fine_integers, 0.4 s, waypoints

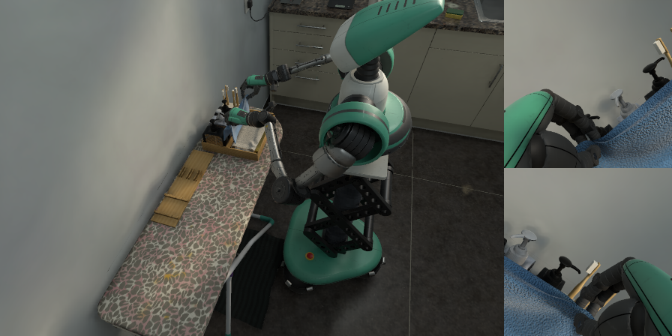R 525 -266 934, 40 7 -91, 91 5 40, 3, tips 18 42 122, 24 61 126, 7 59 126, -10 43 56, -22 42 51. L 531 -66 932, 49 -13 -86, -85 17 -50, 1, tips 17 -43 122, 23 -60 126, 6 -58 125, -10 -43 56, -22 -42 51. Base. Camera 77 931 1903, 23 -61 -76, -95 -30 -5
52522,-26603,93366,19488,20775,4818,322,1818,4200,12225,2377,6110,12605,659,5933,12594,-1009,4335,5566,-2188,4171,5103,53065,-6590,93225,-17412,21523,-6093,141,1699,-4282,12169,2307,-6025,12575,601,-5820,12489,-1047,-4332,5567,-2204,-4180,5104,0,0,0

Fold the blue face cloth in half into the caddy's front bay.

53542,-27526,91829,19334,20607,5016,0,1763,5797,11551,2165,4820,12153,537,4867,12051,-1022,4365,5541,-2144,4147,5131,54123,-7309,91630,-16907,21616,-6614,0,1711,-5775,11522,2132,-4816,12140,585,-4912,12018,-1068,-4366,5538,-2134,-4091,5167,2,-14,0
